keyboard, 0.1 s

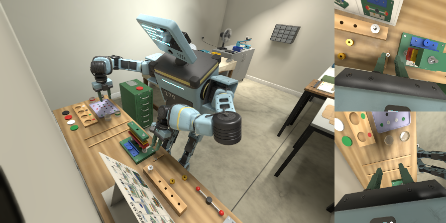R -377 540 886, 0 100 1, 76 -1 65, 46. L -33 645 584, -25 94 -22, -65 0 76, 26. Base. Camera 761, 3 58 82, 100 -5 0

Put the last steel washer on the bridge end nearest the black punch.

L> f17
